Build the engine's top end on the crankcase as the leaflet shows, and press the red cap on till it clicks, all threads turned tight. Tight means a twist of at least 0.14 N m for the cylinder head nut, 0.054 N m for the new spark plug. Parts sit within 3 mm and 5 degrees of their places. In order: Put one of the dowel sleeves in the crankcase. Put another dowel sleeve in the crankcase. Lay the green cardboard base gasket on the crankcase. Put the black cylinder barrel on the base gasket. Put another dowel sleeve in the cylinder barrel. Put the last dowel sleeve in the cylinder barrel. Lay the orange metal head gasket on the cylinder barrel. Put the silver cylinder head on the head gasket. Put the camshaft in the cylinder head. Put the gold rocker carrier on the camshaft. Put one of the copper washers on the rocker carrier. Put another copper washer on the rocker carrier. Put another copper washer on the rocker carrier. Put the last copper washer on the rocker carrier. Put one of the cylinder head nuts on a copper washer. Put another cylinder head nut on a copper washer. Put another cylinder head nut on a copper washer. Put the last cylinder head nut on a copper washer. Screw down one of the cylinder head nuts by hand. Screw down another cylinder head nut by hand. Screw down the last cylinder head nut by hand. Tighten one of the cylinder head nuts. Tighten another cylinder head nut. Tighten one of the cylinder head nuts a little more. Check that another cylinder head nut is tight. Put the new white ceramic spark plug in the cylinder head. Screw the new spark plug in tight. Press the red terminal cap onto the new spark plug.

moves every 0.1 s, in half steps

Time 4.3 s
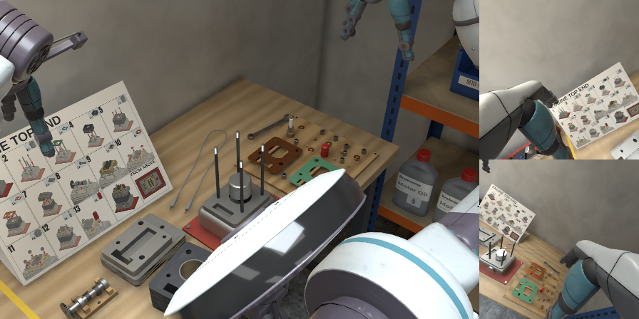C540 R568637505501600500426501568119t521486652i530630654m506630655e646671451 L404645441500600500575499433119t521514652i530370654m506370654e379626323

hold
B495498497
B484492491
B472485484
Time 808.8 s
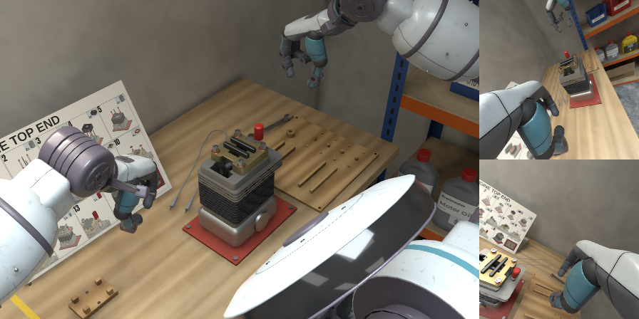C540 R531659507499600501432499574023t521528653i523589654m509554593e649653457 L451686429500600499474499404012t524465634i526419636m509446593e381658313

hold
hold
hold
hold
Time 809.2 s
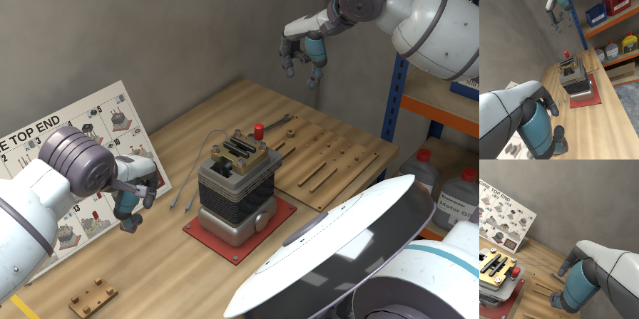C540 R531659507499600501432499574023t521528653i523589654m509554593e649653457 L451686430500600499474499404012t524465634i526419636m509446593e381658313

hold
hold
hold
hold
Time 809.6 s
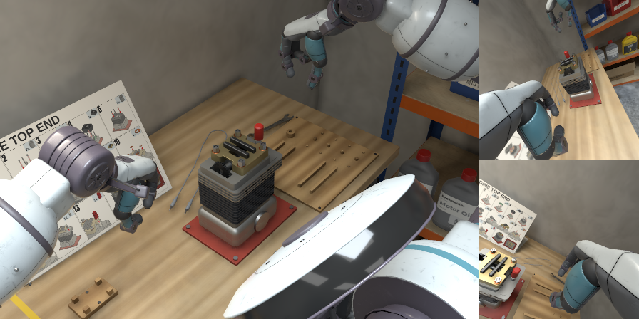C540 R531659507499600501432499574023t521528653i523589654m509554593e649653457 L451686430500600499474499404012t524465634i526419636m509446593e381658313

done
